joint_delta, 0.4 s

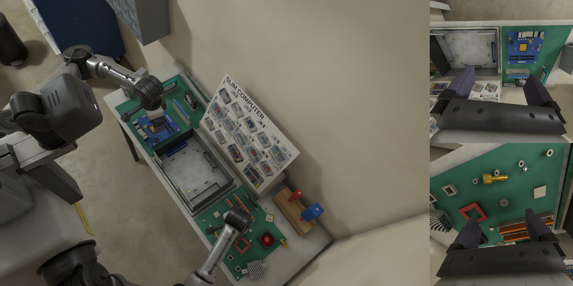R joints 22 27 -25 95 32 -102 29, 497 -272 66, 2 -1 -100, 8 100 -1, 84. L joints 64 46 -63 123 79 -106 63, 430 195 297, 0 0 -100, 14 99 0, 94. Torso joints 464. Base. Camera 243 -359 1254, 30 33 -90, 83 -55 8

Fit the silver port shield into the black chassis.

R641439506320451537537442 L500540421363448618071456 B500500500
